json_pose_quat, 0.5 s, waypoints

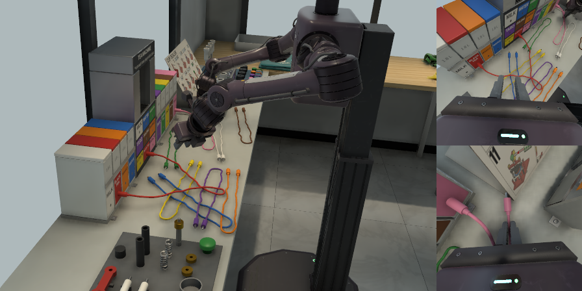R 520 -456 785, 23 -30 -93, -80 -60 0, 5. L 442 300 1015, 44 -51 -74, -76 -64 -1, 24. Base. Camera 200 1526 1620, 10 -89 -44, -99 -13 5
{"right": {"position": [0.520, -0.456, 0.785], "rotation": [0.086, 0.878, -0.438, 0.172], "gripper": 0.005}, "left": {"position": [0.442, 0.300, 1.015], "rotation": [0.150, 0.845, -0.394, 0.328], "gripper": 0.024}, "base": [0.000, 0.000, 0.000]}

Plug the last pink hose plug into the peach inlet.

{"right": {"position": [0.516, -0.449, 0.794], "rotation": [0.085, 0.878, -0.440, 0.171], "gripper": 0.000}, "left": {"position": [0.443, 0.300, 1.015], "rotation": [0.150, 0.846, -0.394, 0.327]}}
